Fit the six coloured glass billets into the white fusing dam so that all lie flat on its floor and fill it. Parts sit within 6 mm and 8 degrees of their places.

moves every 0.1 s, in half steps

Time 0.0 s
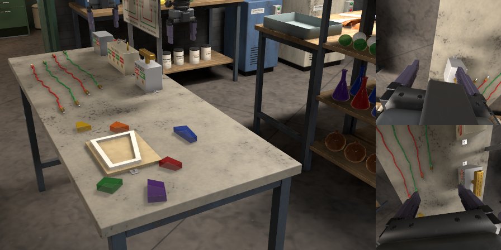C525 R414600703500600500588500547094e366559779 L494613696500600500412500453094e485553786

hold
B502499502
B508497507
B516495515
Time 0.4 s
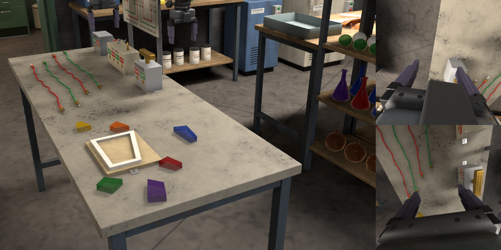C525 R415600701500600500588500548094e367559777 L496614695500600500412500452094e485553785

B525492522
B533489529
B540487535
B546485541
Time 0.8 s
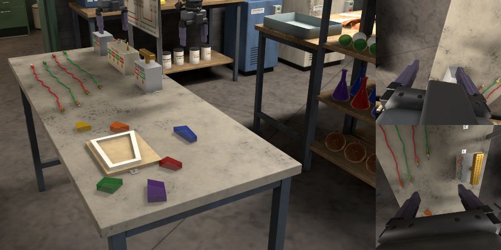C525 R428600684500600500583500556094e372559758 L509613687500600500417500444094e489553776

B552484546
B557483550
B560482553
B563481556
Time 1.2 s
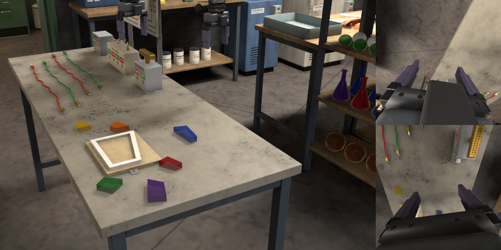C525 R452600661500600500573500569094e384559726 L532613676500600500427500431094e497553762

B565481558
B566480559
B566480558
B565481557
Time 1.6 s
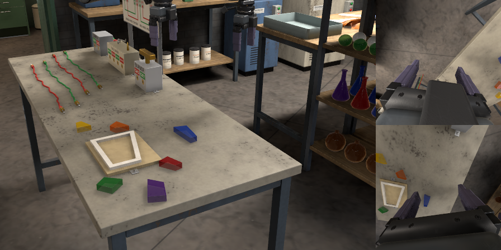C525 R483600639500600500559500581094e405559691 L559613667500600500441500420094e510553746

B563482556
B559483553
B554483549
B549484544
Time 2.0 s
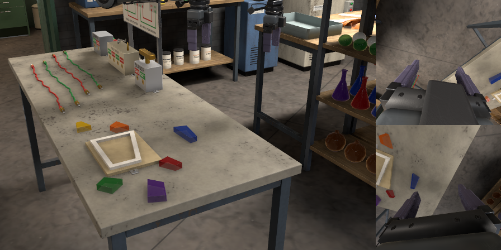C525 R514600625500600500546500589094e430559663 L585613665500600500454500411094e524553735

B544486538
B537488533
B529491527
B522493520
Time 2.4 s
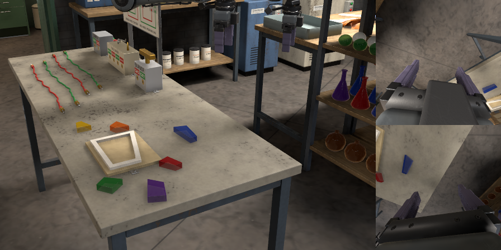C525 R534600619500600500537500593094e447559647 L600613665500600500463500407094e534553728

B514495512
hold
hold
hold
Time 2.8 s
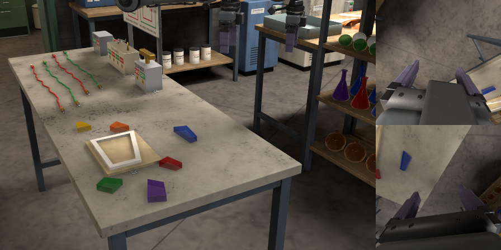C525 R536600618500600500536500593094e451559644 L602613666500600500464500407094e536553727

hold
hold
hold
hold
R504500499
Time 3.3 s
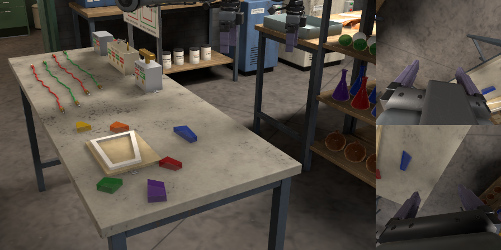C525 R537600618500600500536500593094e451559644 L602613666500600500464500407094e536553727

R512498497497498497500
R521498494494496493500
R532496488491496490500
R546494486487494485500
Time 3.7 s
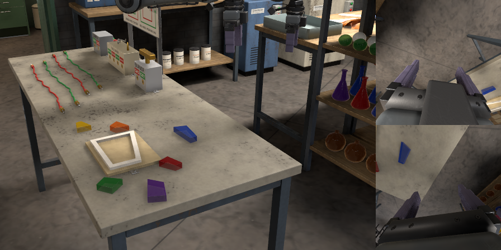C525 R542599616506600495533503594094e452560640 L602613666500600500464500407094e536553727

R556492485484492482500
R562490486484490480500
R569490488485488477500
R572490489484486475500
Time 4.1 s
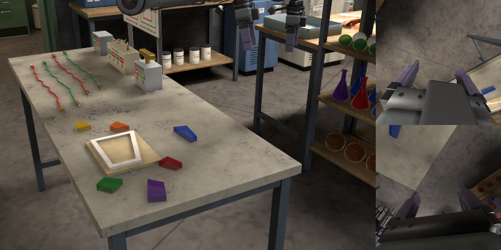C525 R557597613522596484527510596094e455560627 L602613666500600500464500407094e536553727

R572490491486484473500
R569494492486482473500e519482417
R562498496488480474500e520474406
R550506492491478478500e519466403
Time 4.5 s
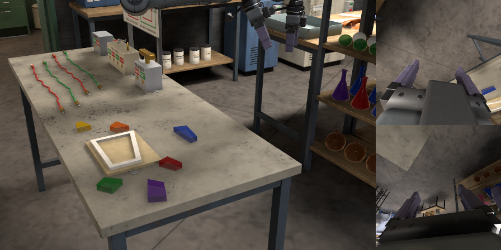C525 R571596612543588478516516597094e459556607 L602613666500600500464500407094e536553727

R536514489497478482500e515458404
R522524481500478485500e513450404
R504532470502480493500e510440405
R483540455504482499500e506432408
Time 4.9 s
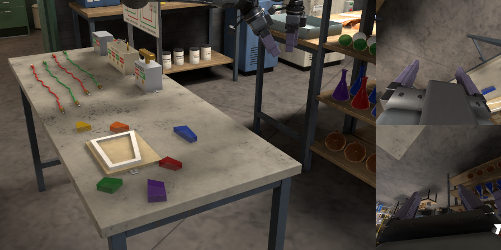C525 R574602606552584485502516599094e463545586 L602613666500600500464500407094e536553727

R463542440506488505500e500422410
R443544421508494512500e496416418
R426542405511498517500e490412426
R411536391511506522500e485410434
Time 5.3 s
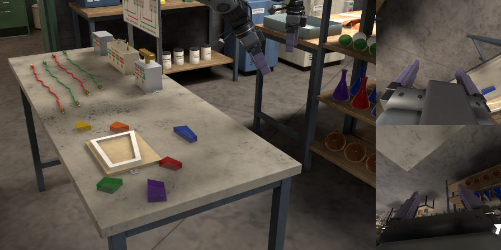C525 R561612588545589492498510599094e462527568 L602613666500600500464500407094e536553727

R396526383511512524500e481408443
R387514379512518526500e476410453
R379504379510524526500e472414462
R376494384509528524500e469418472
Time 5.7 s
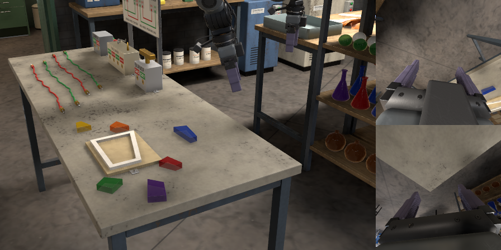C525 R535614562526596494512503599094e456507557 L602613666500600500464500407094e536554727

R374484393511532524500e467424481
R378478405511534522500e467432487
R384474420508534519500e469442493
R393472434507532517500e468448497
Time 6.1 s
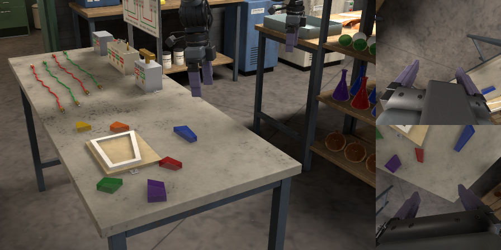C525 R509609542510599496537500593094e449492554 L602613666500600500464500407094e536553727

R404472445506528515500e469456501
R420474457505526511500e473464502
R437478469505522509500
R454482478502516508500
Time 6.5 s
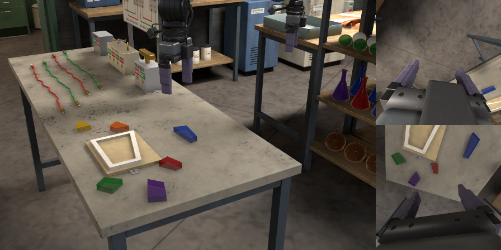C525 R493604533501600499553500585094e443483555 L602613666500600500464500407094e536553727

R469490486502510506500
R486496494
hold
R501500502
hold
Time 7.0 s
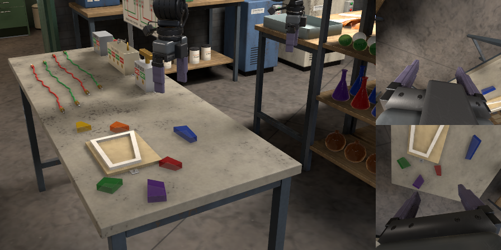C525 R490603532500600500556500583094e442481555 L602613666500600500464500407094e536553727

R500500500
R500502500 L500502500
R500510500e500508500 L500510500e500510500
R500520500e500520500 L500520500e500522500
R500530500e498530501 L500530500e500532500
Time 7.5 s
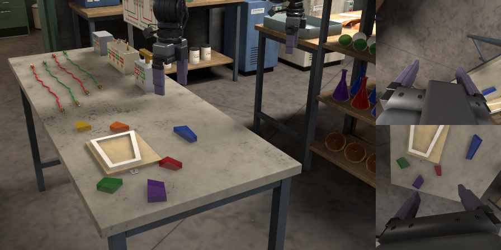C525 R490605532500600500556500583094e442484555 L602616666500600500464500407094e536556727

R500538500e500536500 L500538500e500538500
R500546500e502544499 L500546500e500540500
R500550500e504546499 L500550500e500540500
R500546500e502542499 L500546500e500540500
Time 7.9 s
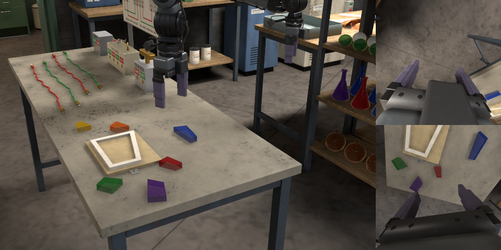C525 R490615532500600500556500583094e442493555 L602626666500600500464500407094e536564727

R502540499e500540500 L500540500e500540500
R500540500e498540501 L500540500e500540500
R498542501e500540500 L500542500e500540500
R500538500e498538501 L498538501e500540500
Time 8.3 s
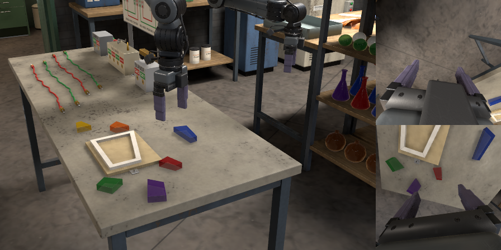C525 R489624532500600500556500583094e442502555 L602635666500600500464500407094e536573727

R502538499e500538500 L500538500e500540500
R498540499e498538501 L500538500e500540500
R502536499e498538501 L500538500e500540500
R498538501e498538501 L500540500e500540500
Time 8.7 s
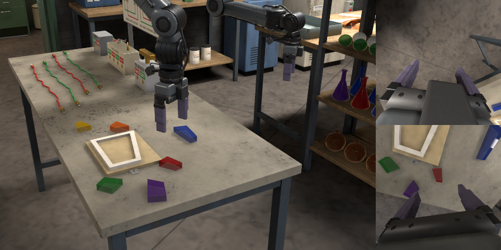C525 R490633532500600500556500583094e442511555 L602643666500600500464500407094e536582727

R500538500e498538501 L500538500e500540500
R500540500e500540500 L500538500e500540500
R500540500e500540500 L500540500e500540500
R500540500e500538500 L500540500e500540500
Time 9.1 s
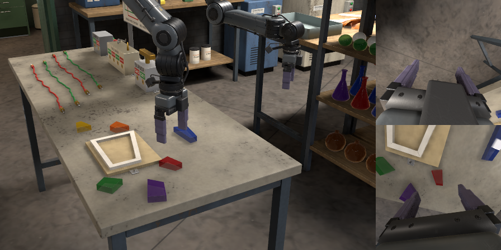C525 R490642532500600500556500583094e442520555 L602652666500600500464500407094e536591727

R500540500e500540500 L500540500e500540500
R502540499e500540500 L500540500e500540500
R498540501e500540500 L500540500e500540500
R500540500e498538501 L500540500e500540500
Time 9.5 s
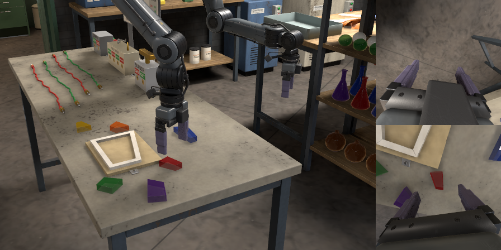C525 R490651532500600500556500583094e442528555 L602661666500600500464500407094e536599727

R500538500e498538501 L500538500e500540500
R500530500e496534501 L500530500e500540500
R500520500e494526502 L500520500e498534501
R502510499 L500512500e500518500
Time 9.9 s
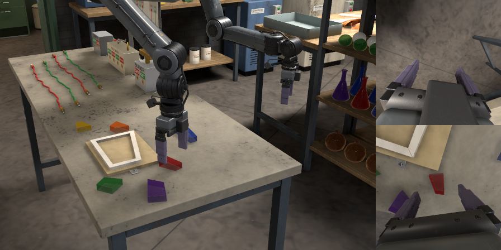C525 R490657532500600500556500583094e442536555 L602668666500600500464500407094e536608727

R500504500
hold
hold
hold
R500502500500500500460
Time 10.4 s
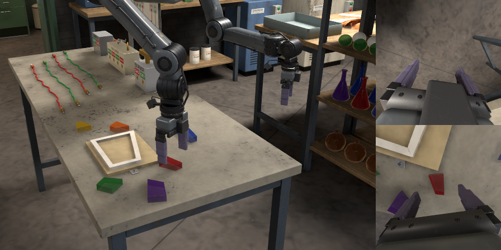C525 R490658532500600500556500583094e442536555 L602668666500600500464500407094e536608727

R501506502500502500460
R499510502500502500460
R499512502 L500500500
R499512502499500498469
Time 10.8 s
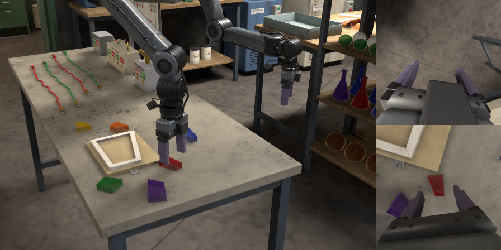C525 R490659532500600500556500583065e442537555 L602668666500600500464500407094e536608727

R499518502
R498522501
R502520499
R502514499
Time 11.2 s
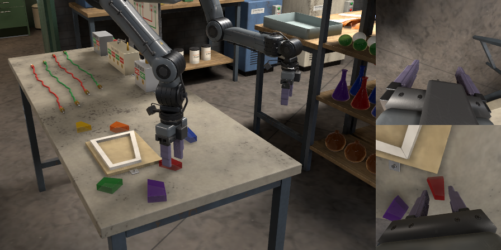C525 R489663532500600500556500583049e443539555 L602668666500600500464500407094e536608727

R500508500
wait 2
R500500500500500500460
R500500500500500500460
R500500500500500500460
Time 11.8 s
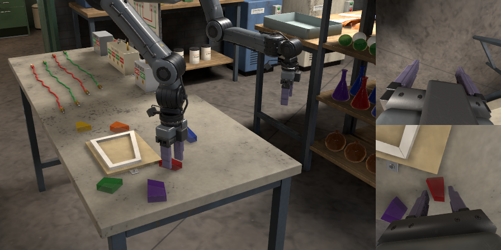C525 R489664533500600500556500583049e444540555 L602668666500600500464500407094e536608727

hold
hold
R500500500500500500465
hold
hold
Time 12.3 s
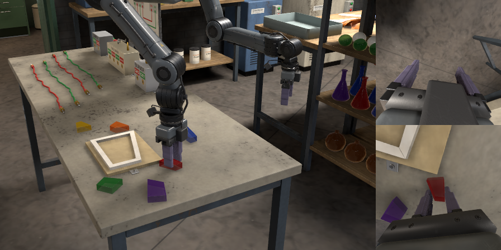C525 R489664533500600500556500583032e443540555 L602668666500600500464500407094e536608727

R500484500501500502500
R498466501501498502500
R489452505500492500500
R475444516502484499500
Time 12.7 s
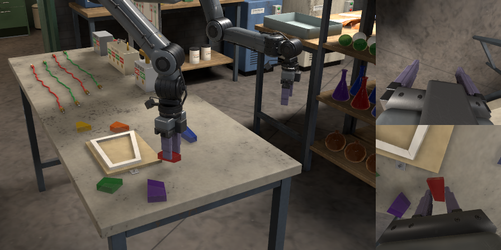C525 R488656534500600500553500585032e441535555 L602668666500600500464500407094e536608727

R455446530502472501500
R437454540501460502500
R417468552500448500500e448430528
R406480561502440499500
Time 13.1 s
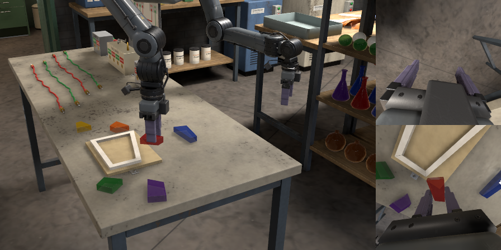C525 R472647543500600500522500598032e431521559 L602668666500600500464500407094e536608727

R400490565502438499500
R400498565500436500500
R400502565500436500500
R402506563500438500500
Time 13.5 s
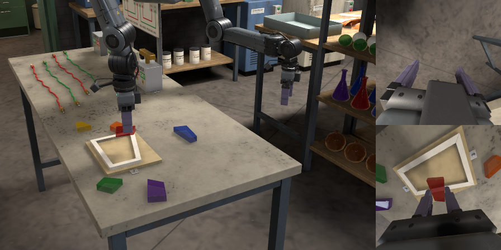C525 R450647558500600500474500597032e425508565 L602668666500600500464500407094e536609727

R414512555500446500500
R428516544500454500500
R450522534500466500500
R467524522500478500500
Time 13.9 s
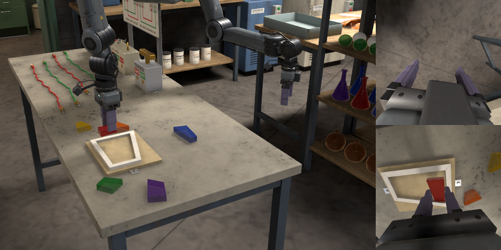C525 R437651567500600500446500584032e426506566 L602668666500600500464500407094e536609727

R484520511501490502500
R495514504
hold
R499500498500500500500
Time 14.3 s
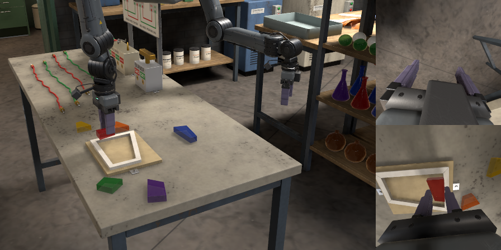C525 R435654568499600500444500583032e427509564 L602668666500600500464500407094e536609727

hold
hold
R500500500
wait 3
R500506500
R500512500499502498500
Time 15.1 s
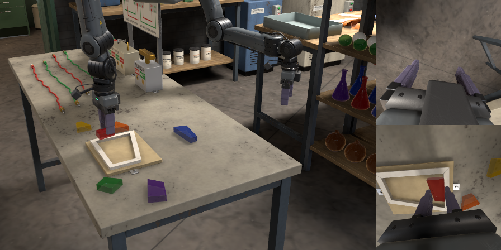C525 R435654567499600500443500582032e427509564 L602668666500600500464500407094e536609727

R500514500
R500516500
R500518500
R500518500
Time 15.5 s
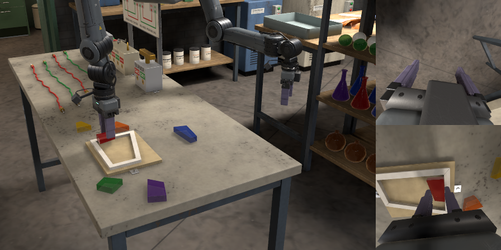C525 R435658567500600500444500583032e427513563 L602668666500600500464500407094e536609727

R498516501
R494514502
R496510501
R498504501
